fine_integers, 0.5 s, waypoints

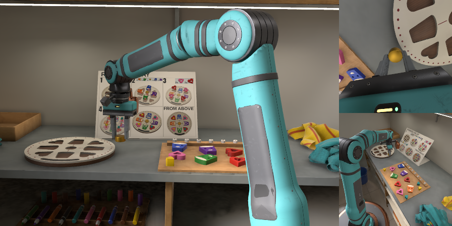R 357 620 67, 0 -1 -100, -17 98 -1, 36. Camera -779 -64 404, 90 39 -19, 40 -92 2
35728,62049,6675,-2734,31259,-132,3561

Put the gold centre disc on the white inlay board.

27821,76169,6217,-2734,31310,-17,0
